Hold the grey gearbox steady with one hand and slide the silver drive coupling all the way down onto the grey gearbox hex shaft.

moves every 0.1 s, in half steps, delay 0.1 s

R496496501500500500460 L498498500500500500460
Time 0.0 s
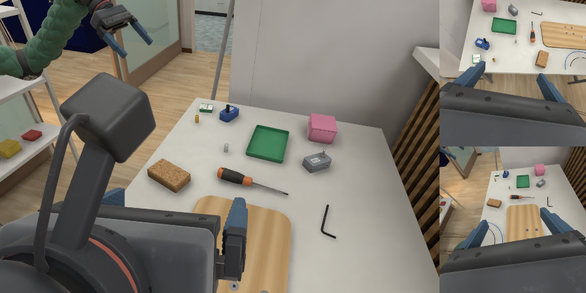C537 R485549293519552583598491484110e397599190 L436563451568568471457505410110e305600506

R499496512502496499460 L500498498500500500460
R500494531505488497460 L508498494500498500460
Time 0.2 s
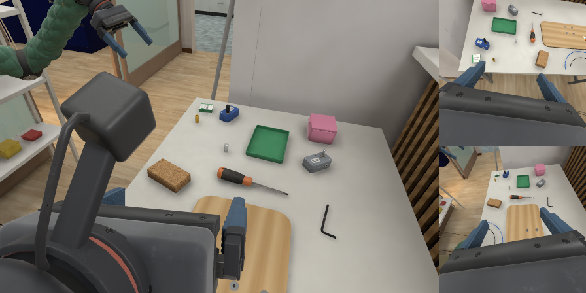C537 R485548294518552583598491484098e397599190 L437563451568568472457505410109e305600506

R502492556509474498460 L517500488500496498466
R505488580514460495461 L529502483500492498500
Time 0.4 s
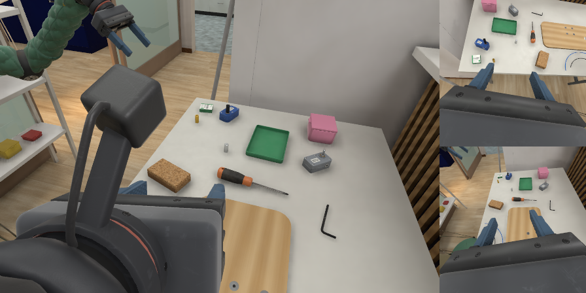C537 R485548298513550586599490491059e399599191 L438563450568568472458505409066e307600505

R506488592517456496500 L538504479500490500500
R503488596521454499500 L546504472500488500500
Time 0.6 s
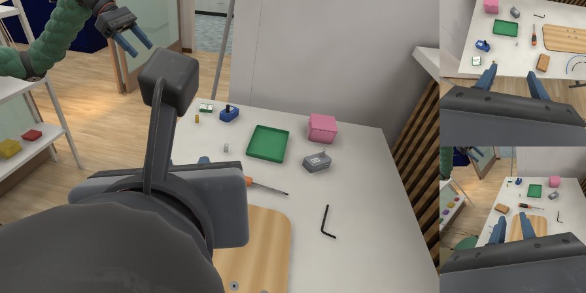C537 R487547308500545589599488506030e407597192 L442564448569567475461505408064e310601504

R503490596522460502500e584466527 L552502466500488498500
R504496590521468505500 L555502460501488496500
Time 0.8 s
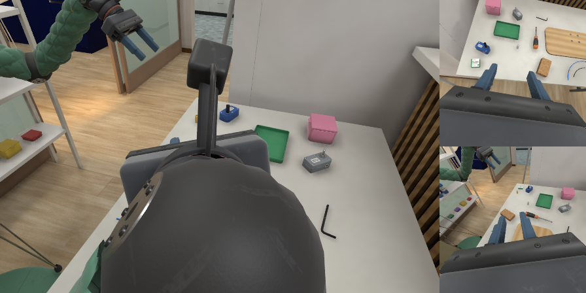C537 R487546318484538591597488522030e416594195 L448565445570567478465505406064e316601502

R504502583518478509500 L558504459501486496500
R507506580514486510500 L558506459499486498500
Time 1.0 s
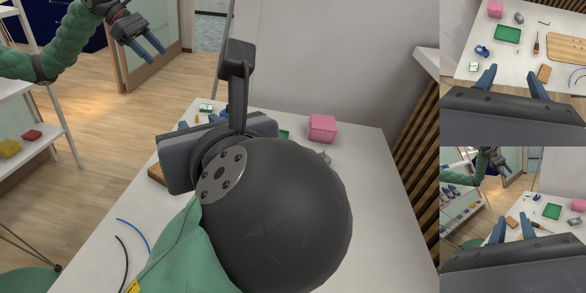C537 R488547328474531591594488531030e424591198 L454566440572567481470506405064e323602499

R510512583513492514500 L560504457499488498500
R513520586511498515500 L562504460501488496500
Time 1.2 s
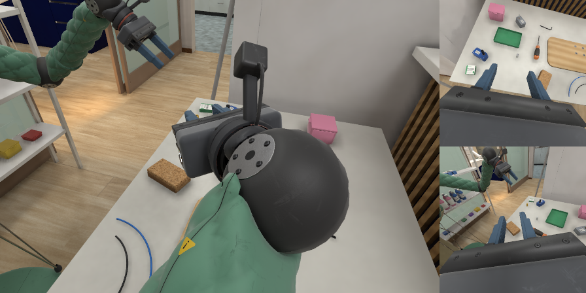C537 R490548337468525591593491535030e430589201 L461567436573566485475505403064e330603496

R513526586506506516500 L562504460501488496500
R515530588504510517500e544484530 L560506459500486498500
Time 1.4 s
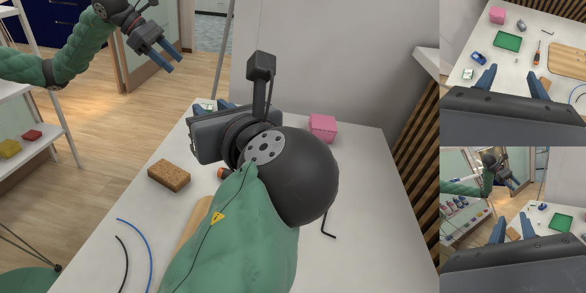C537 R492551346466520592593495535030e435587204 L469568431575565488479506402064e337603492

R517538589500512516500e545488534 L559506461499486496500e564508450
R518546593498516516500 L559506461499488496500e560508449
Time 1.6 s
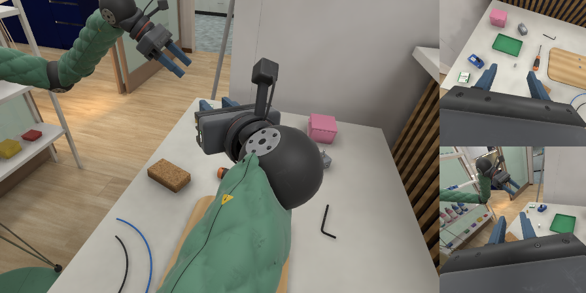C537 R494555356468517593595501532030e439585207 L476569427575565492484506401064e344603487

R517556597494518515500 L561506464501488496500e560504449
R517562597491518512500 L560504466501486496500
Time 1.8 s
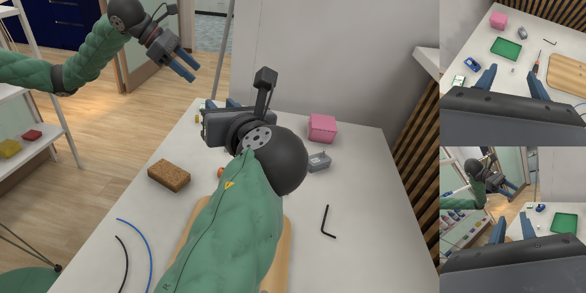C537 R496561366473516595596508527030e444585211 L483570423577564495489506401064e350604482

R516572599487518509500 L557508469499488496500
R515582603484516506500 L556506473499488496500
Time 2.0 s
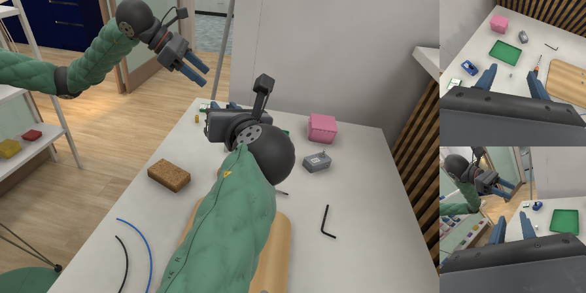C537 R498568377477519596597513520030e448584215 L490571419577563499494506400064e356604477

R512590600481514501500 L551506480499488496500
R509594593476512498500e541528581 L545506485499488496500
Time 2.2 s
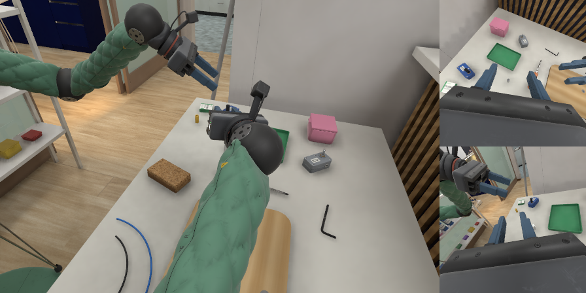C537 R500578388482525595598516515030e454586222 L496572416578562502499506400064e361604473

R508596582471508491500 L539506491499488496500e531490477
R507598572469504486500 L535506499499488496500e525472498
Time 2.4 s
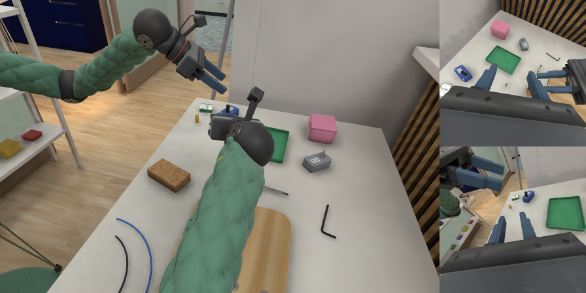C537 R502589397486534593598516510030e458588230 L501573415579561506503505400064e365603469

R508594558468500481500 L530506505501488496500e518466511
R509584548468498480500 L524506510501490496500e514472510
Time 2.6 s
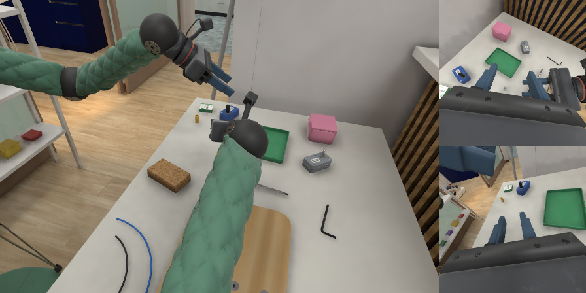C537 R503600405488545589599511508030e462590238 L506574415579560509508505400064e367601469

R510566533472496481500 L516506510499492496500e510478509
R505542520481496487500 L510502509e508480508
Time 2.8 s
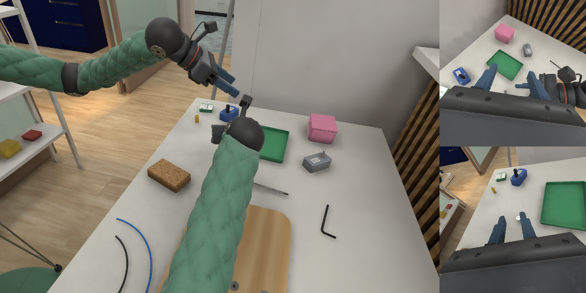C537 R504609409491556583600504508030e465591245 L508576416580559513512505401064e368597470

R501520511490498491500 L505498505500498498500e507484506
hold
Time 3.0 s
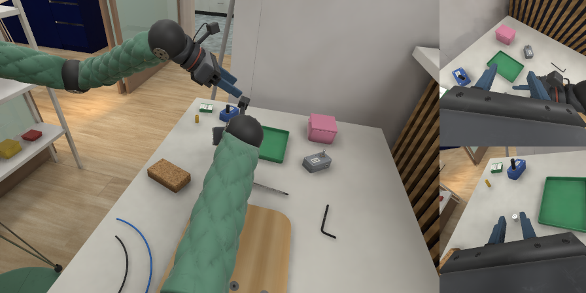C537 R505613411492561579600501510030e467591249 L510576417580558513513505401064e369595472

R498498501
hold
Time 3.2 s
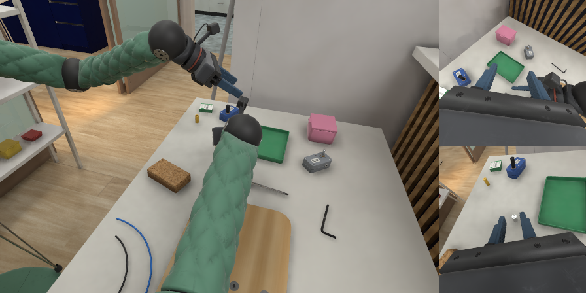C537 R505614411493561579600500510030e467591250 L510576417580558514513505401064e369594473

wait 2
R496496499
R494494499 L496494499
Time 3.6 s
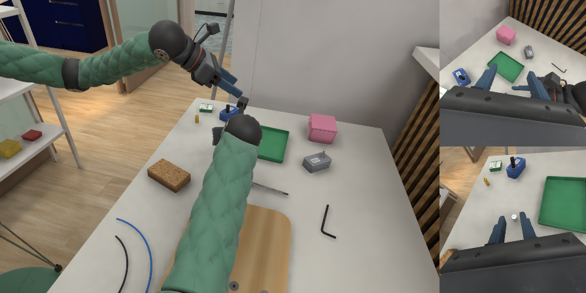C537 R505614412493561579600500510030e467592250 L510576417580558514513505401064e369594473

L494494499
hold
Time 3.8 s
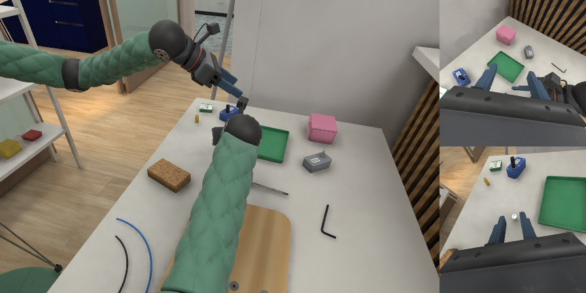C537 R505614411493561579600500510030e467591249 L510576417580558514513505401064e369594473

hold
hold
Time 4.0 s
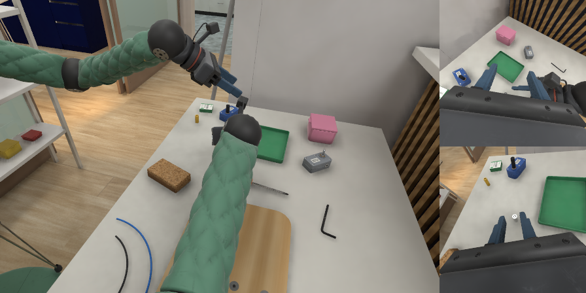C537 R505613411493561579600500509030e467591249 L509576417580558514513505401064e369594473

R496510507
R496526517500498500500
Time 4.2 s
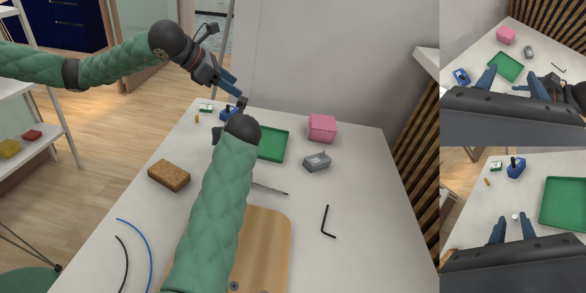C537 R505614412493561579600500509030e467591249 L509576417580558514513505401064e369594473

R496538524500496500500
R496540524500496500500
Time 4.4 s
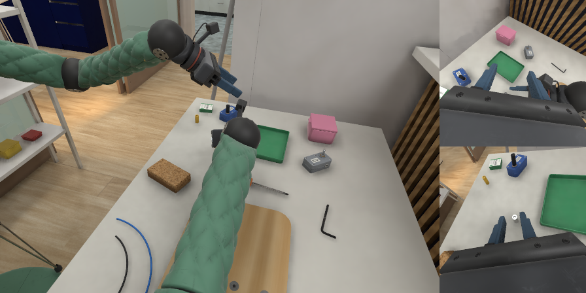C537 R505618414492561579599500511030e467593251 L509576417580558514513505401064e369594473

R495538521500496500500
R496532517
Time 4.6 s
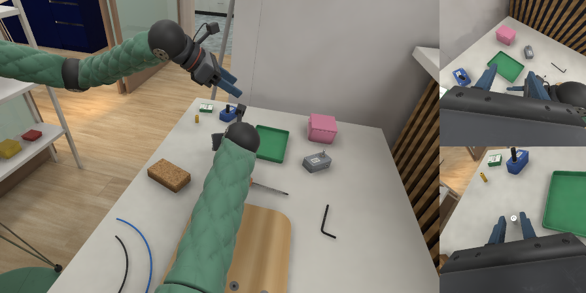C537 R505623416490561578599500512030e466596254 L509576417580558514513505401064e369594473

R494522515500498500500
R495514511498496500500
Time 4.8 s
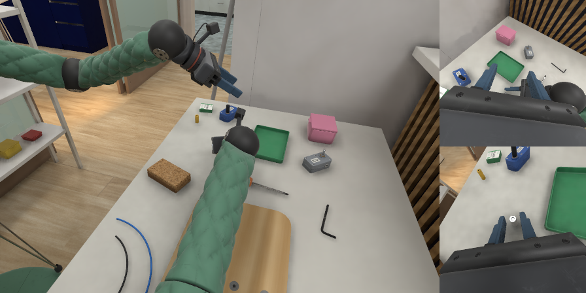C537 R504626418489561578599500513030e466598256 L509576417580558514513505401064e369594473

hold
R498498501500500498500 L498496500
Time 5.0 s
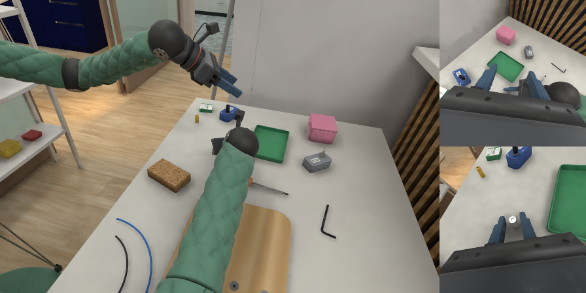C537 R504628419488562578599500515030e466599258 L509576417580558514513505401064e369594473

hold
hold
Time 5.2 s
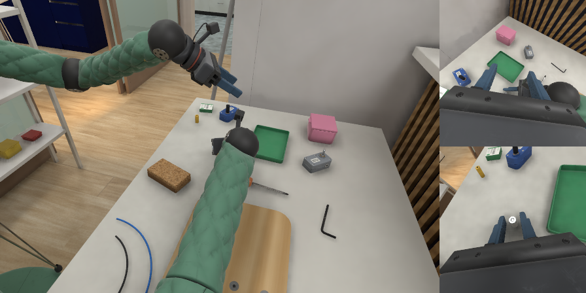C537 R504628419489562578599500515030e466599258 L510576417580558514513505401064e369594473

R498496500500500500470
hold
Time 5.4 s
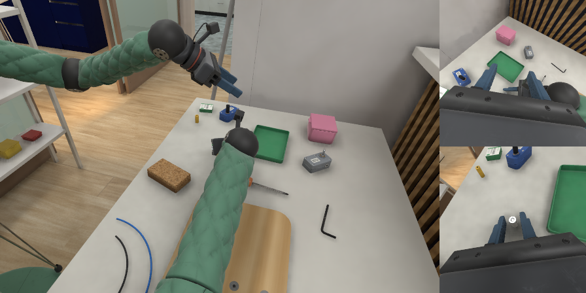C537 R504628419489561578599500515030e466599258 L510576417580558514513505401064e369594473

hold
hold
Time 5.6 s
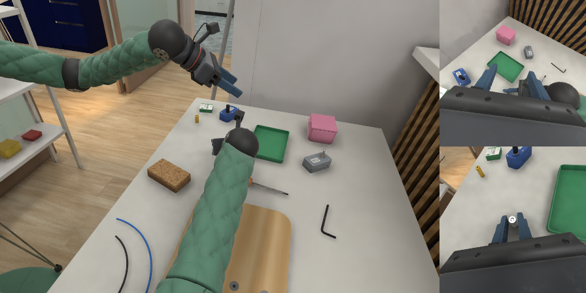C537 R504628419489561578599500515014e466599258 L510576417580558514513505401064e369594473

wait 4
R500492500 L496492501
R507486498 L495488503500498500500
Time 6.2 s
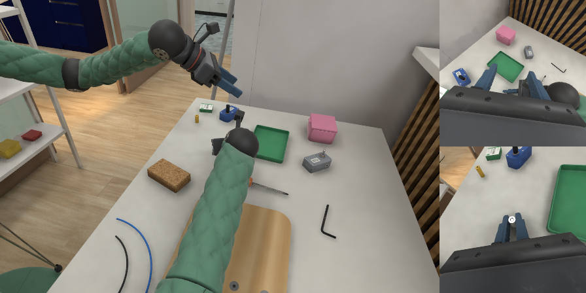C537 R504628419489561578599500515013e466599258 L510576417580558514513505401064e369594473

R516476494500498500500 L496482507499496498500e507486504
R527470492 L498478508499494498500e508476510
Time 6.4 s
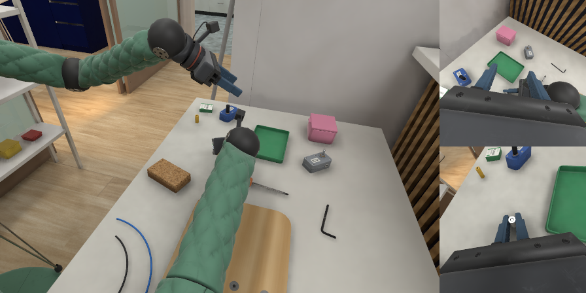C537 R505627419489561578599500515013e466599258 L509575417580558514514505401064e369594473

R542462490500498500500 L502480507500494498500e513470507
R555456487500496500500 L510484502501492496500e516470504
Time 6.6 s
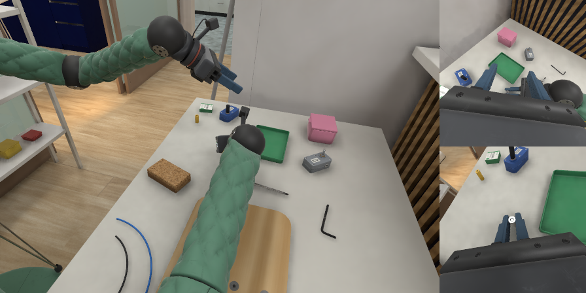C537 R508624418488561578599500516013e467598258 L509573418580557516516504401064e369591474

R566454484 L515492498499492496500e520466503
R574454484500498500500 L522498493499492496500e524458502
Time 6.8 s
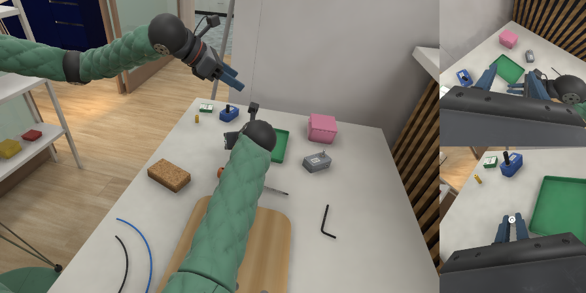C537 R514620417487561578599500517013e469595259 L511572418581556518519504402064e371588475

R580452485500496500500 L530508489499492496500e528456497
R584452484 L537514485499492496500e533454490
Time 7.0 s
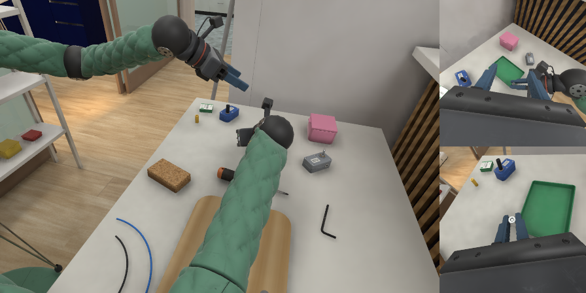C537 R523615415486561578598500518013e471593261 L513572418581555520522504403064e373583476

R589450483499498498500 L545520478499492496500e539448483
R591448482499498498500 L550524475499492496500e547440477
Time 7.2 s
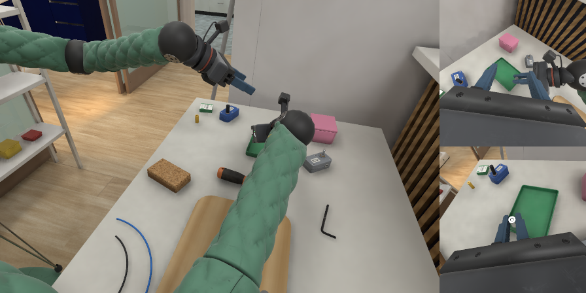C537 R532610413484561578598501519013e473591264 L518574416581554523525503403064e376578476

R591446482500496500500 L556528473501492496500e552438468
R593446482500496500500 L564532469499492496500e559434455
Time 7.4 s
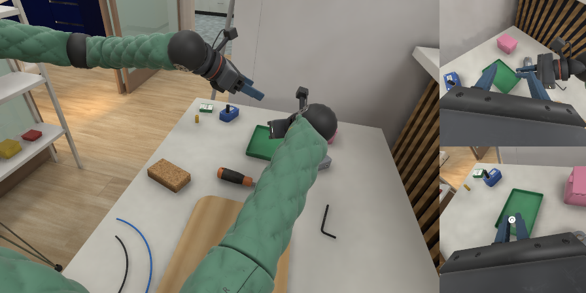C537 R542605411484562577598500521013e475588268 L524577414581553525528503404064e380572474

R591444484 L571534464499492496500e564428442
R585446482499498498500 L573534465499492498500e570420429
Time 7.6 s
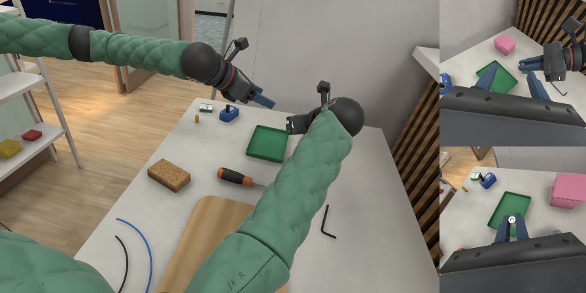C537 R553600409482561577597500522013e478584274 L531581410581552528531502405064e386564471

R581442481500498498500 L580534460499492498500e573422409
R572440485500498500500 L584530461499492496500e571438390
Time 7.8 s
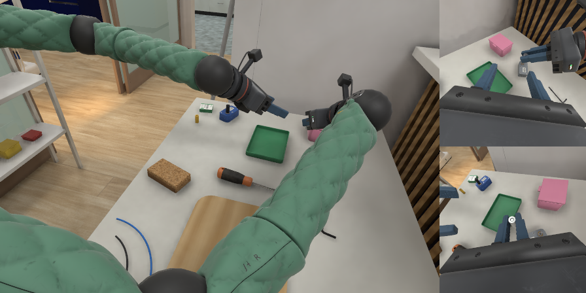C537 R563594407481561577597500523013e481580279 L540586406581551530534501406064e393555464

R559444486498498500500 L580526462501494496500e560474383
R542454490499498498500 L566518469500496498500e549508389
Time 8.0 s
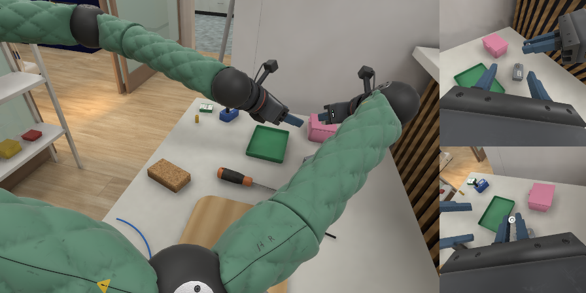C537 R572588405480561577597500524013e484575285 L550590402580550533538501407064e400547454

R526468494 L545514478499496498500e536516408
R516476496 L526506486e526508430
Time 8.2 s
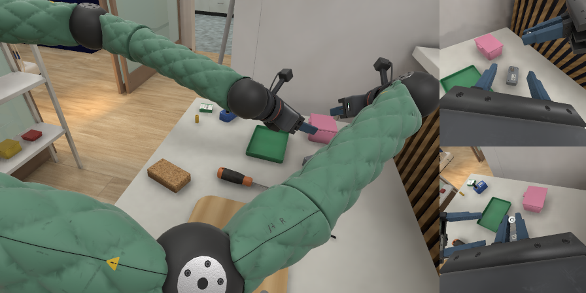C537 R577584404480561576597500526013e486571288 L558592399580549535539501408064e405546444

R504486499500500500500 L508500494e518508455
R498492500 L499498496500500500500
